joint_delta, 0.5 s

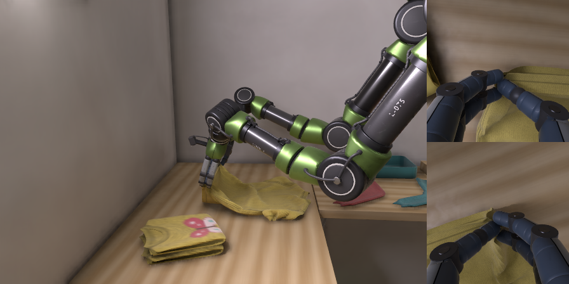R joints 10 24 88 43 -94 91, 676 -246 93, 32 0 -95, -12 -99 -4, 0, tips 0 -6 144, 12 3 147, -12 4 145. L joints -21 24 89 29 -78 114, 648 -28 94, 32 2 -95, 13 -99 3, 0, tips 0 8 144, 12 -2 146, -12 -1 145. Torso joints 570. Base. Camera 283 991 467, 31 -92 -23, -95 -31 -3

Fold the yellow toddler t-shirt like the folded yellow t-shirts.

R479589306475514466501t500528482i500475486m500480489 L526574328531517473501t500473483i500522487m500519489 B500500500
